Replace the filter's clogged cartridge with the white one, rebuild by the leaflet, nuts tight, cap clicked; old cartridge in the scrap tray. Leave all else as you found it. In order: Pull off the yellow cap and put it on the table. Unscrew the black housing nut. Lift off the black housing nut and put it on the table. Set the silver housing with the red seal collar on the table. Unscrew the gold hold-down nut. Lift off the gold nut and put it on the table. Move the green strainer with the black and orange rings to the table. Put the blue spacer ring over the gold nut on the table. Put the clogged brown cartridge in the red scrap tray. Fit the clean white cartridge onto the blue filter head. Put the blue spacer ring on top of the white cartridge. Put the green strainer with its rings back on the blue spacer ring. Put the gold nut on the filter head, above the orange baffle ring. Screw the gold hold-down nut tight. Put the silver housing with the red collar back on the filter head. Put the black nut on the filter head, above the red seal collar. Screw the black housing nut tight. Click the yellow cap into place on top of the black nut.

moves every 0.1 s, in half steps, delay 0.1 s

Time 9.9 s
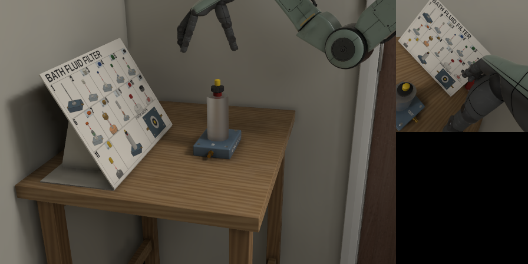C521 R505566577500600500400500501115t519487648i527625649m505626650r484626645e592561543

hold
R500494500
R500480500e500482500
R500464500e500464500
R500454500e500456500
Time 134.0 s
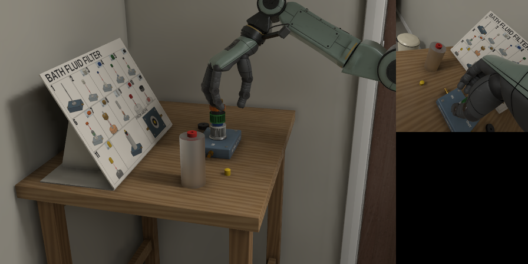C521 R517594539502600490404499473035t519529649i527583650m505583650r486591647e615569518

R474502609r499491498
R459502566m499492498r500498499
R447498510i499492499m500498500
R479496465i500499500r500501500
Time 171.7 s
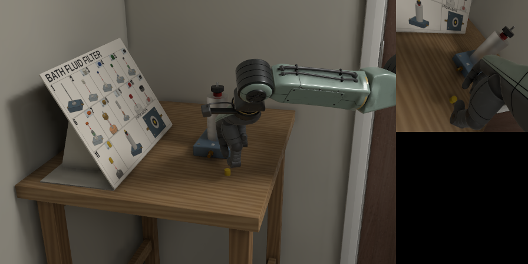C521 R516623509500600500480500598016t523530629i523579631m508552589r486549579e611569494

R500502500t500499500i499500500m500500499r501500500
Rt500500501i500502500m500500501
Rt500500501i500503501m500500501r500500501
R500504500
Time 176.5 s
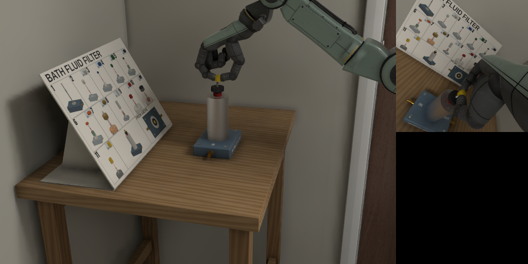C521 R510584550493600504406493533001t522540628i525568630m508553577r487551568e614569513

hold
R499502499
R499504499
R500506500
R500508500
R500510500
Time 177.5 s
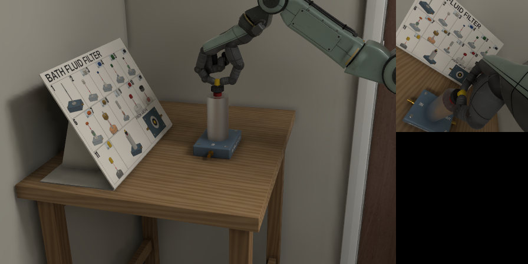C521 R510587550493600504406492533001t522540628i525568630m508553577r487551568e615570513

R500516500t502511496i502488493m500501499r500501499
hold
hold
hold
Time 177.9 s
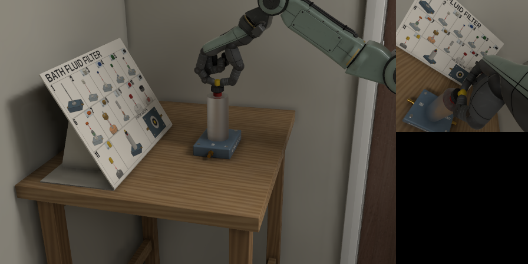C521 R510587550493600504406492533001t522540627i525568629m508554576r487552567e616570513

R501506499
R501500499
R501496499
R501494499
R501492499t502510497i502490495
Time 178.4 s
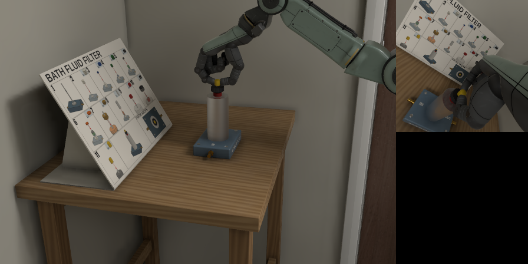C521 R510587550493600504406493533002t522540628i525568629m508554576r487552567e615570513

Rt502511496i502489494
Rt502511495
Ri502488493
R501498499
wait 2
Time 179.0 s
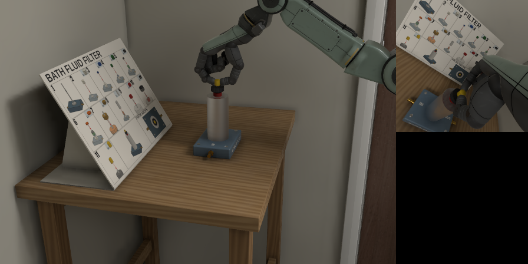C521 R510587550493600504406493533001t522541629i524568630m508554576r487552567e615570513

hold
R501500499
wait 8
Rt501506497i501493496
R501496499t500501500i500499500
Rt500499500i500501500
hold
Rt500499500i500500499
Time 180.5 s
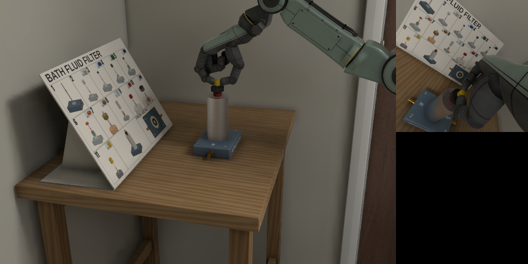C521 R510586550493600504406493533004t522539629i524570631m508554576r487552567e615570513

Rt500499500i500500499
Rt500495500i499503499
Rt501492500i499510499m500499506r500498505
Rt500491500i498513500m500498509r500498506
Rt500495500i499508500m500498509r500500508
Rt500499500m500500507r500499507
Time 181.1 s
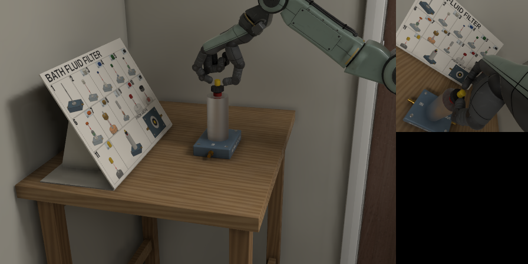C521 R510586549493600504406492533016t522531629i523580630m508553581r487550571e615570513

Rm500500505r500499506
hold
Rr500499502
Ri500500501
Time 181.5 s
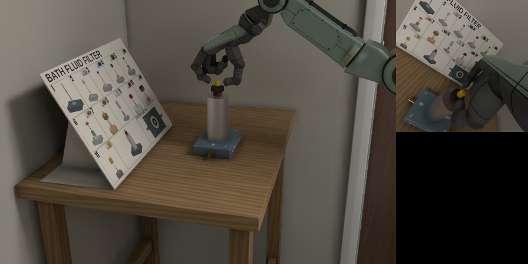C521 R510586550493600504406492533018t522530629i523583630m508552589r487548580e615570513

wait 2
R500478500t500496500i500503500
R501454499t500493500i499506499
R506432497t500493500i499506499
R512422495
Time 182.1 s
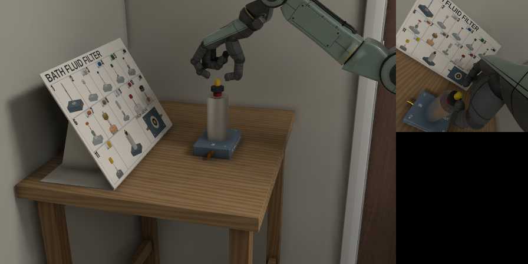C521 R510581549493600504406492533023t522527629i522586630m508552589r487548580e613569514

R520434493i500502500
R523454493
R514476495
hold
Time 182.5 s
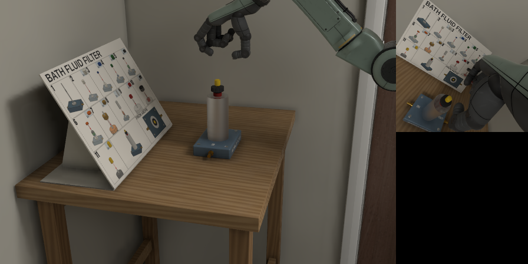C521 R514567548493600504406492533029t522523629i522590630m508552589r487548580e610567515

hold
hold
hold
hold
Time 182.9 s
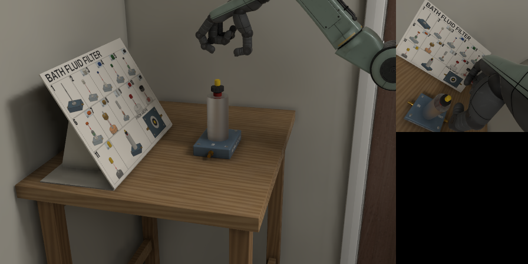C521 R515566548493600504406492533029t522523629i522590630m508552589r487548580e609567515

hold
hold
hold
hold
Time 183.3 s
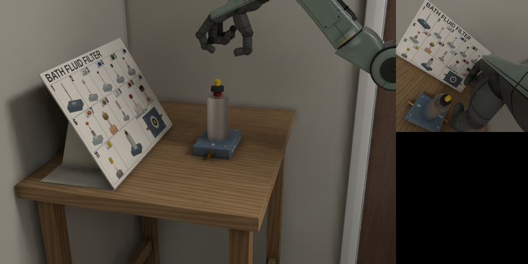C521 R515566548493600504406493533029t522523629i522590630m508552589r487548580e609567515

hold
hold
hold
hold
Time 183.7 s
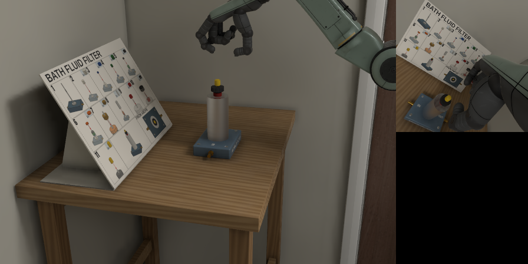C521 R515566548493600504406492533029t522523629i522590630m508552589r487548580e609567515

done
